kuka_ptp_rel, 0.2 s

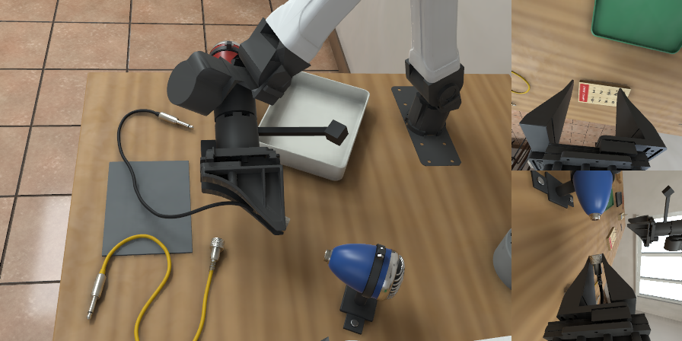R joints 17 22 117 5 27 41, 364 -32 85, -1 93 -36, 3 37 93, 18. L joints 0 26 75 80 89 1, 398 294 112, -2 -2 -100, -1 100 -2, 75. Camera 493 394 663, -14 -66 -74, -99 11 9

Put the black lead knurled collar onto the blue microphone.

R: PTP_REL {A1 3.75, A2 2.57, A3 5.54, A4 -13.90, A5 -4.72, A6 12.03}
R: GRIP(7.9)
